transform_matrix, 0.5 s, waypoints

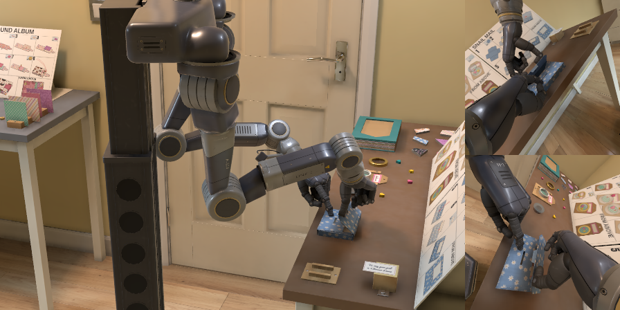R 431 -4 43, -5 -3 -100, 55 83 -5, 23, tips 17 20 106, 16 74 107, 6 44 74, -10 40 66, -22 39 60. L 358 87 7, 17 -19 -97, -66 71 -26, 0, tips 32 -78 94, 29 -110 121, 5 -40 64, -10 -38 58, -22 -38 54. Base. Camera 100 -1560 857, 2 92 -38, 100 -2 -1
right matrix: -0.832 0.552 -0.045 0.431 0.554 0.832 -0.029 -0.004 0.022 -0.049 -0.999 0.043; gripper: 0.023; thumb: 0.017 0.020 0.106; index: 0.016 0.074 0.107; middle: 0.006 0.044 0.074; ring: -0.010 0.040 0.066; little: -0.022 0.039 0.060
left matrix: -0.734 -0.657 0.173 0.358 -0.679 0.708 -0.191 0.087 0.003 -0.258 -0.966 0.007; gripper: 0.000; thumb: 0.032 -0.078 0.094; index: 0.029 -0.110 0.121; middle: 0.005 -0.040 0.064; ring: -0.010 -0.038 0.058; little: -0.022 -0.038 0.054
base: 0.000 0.000 0.000

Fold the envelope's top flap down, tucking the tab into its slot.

right matrix: -0.595 0.796 -0.108 0.431 0.803 0.592 -0.066 -0.007 0.011 -0.126 -0.992 0.033; thumb: 0.016 0.020 0.107; little: -0.021 0.039 0.059
left matrix: -0.736 -0.657 0.167 0.357 -0.677 0.715 -0.175 0.087 -0.005 -0.242 -0.970 0.003; gripper: 0.001; index: 0.028 -0.105 0.123
